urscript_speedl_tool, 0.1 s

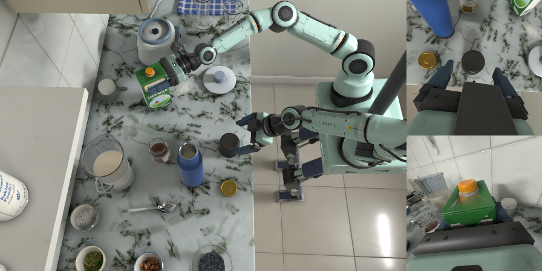R -212 934 617, -88 9 -46, -47 0 88, 63. L 99 991 435, -64 77 7, 11 0 99, 94. Camera 1092, -2 91 41, 100 2 0

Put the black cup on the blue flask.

speedl(in_tool([0.000, 0.000, 0.000, 0.00, 0.00, 0.00]), a=5) # right
rq_move(109) # right
speedl(in_tool([-0.024, -0.002, 0.099, 0.00, -0.03, -0.05]), a=5) # left
rq_move(0) # left
